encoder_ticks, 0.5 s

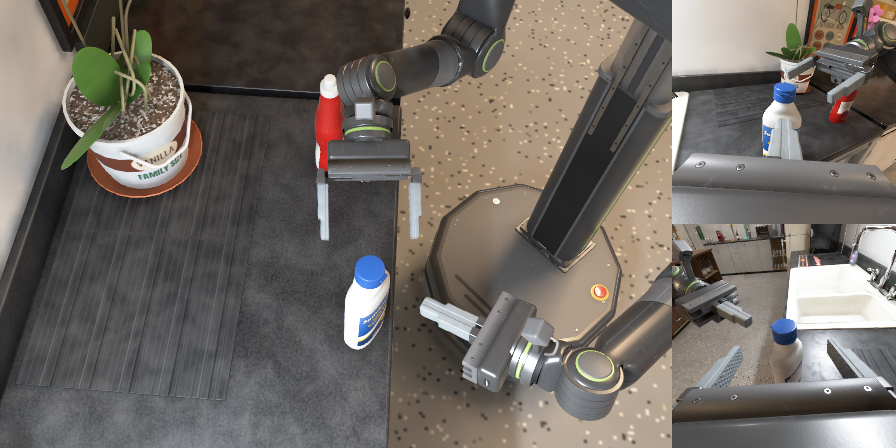R joints 21 -7 98 41 -66 -44, 616 -13 216, 59 72 -36, 77 -64 0, 110. L joints 29 16 72 91 -74 104, 626 119 197, 28 -94 -20, -96 -29 0, 0. Torso joints 905. Camera 953 305 1037, -33 -37 -87, -76 65 0
2292,1973,3159,2516,1295,1550,110,2375,2231,2864,3085,1206,3233,0,905

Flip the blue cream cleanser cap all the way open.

2301,1952,3008,2546,1402,1444,110,2386,2210,2847,3072,1214,3222,0,905
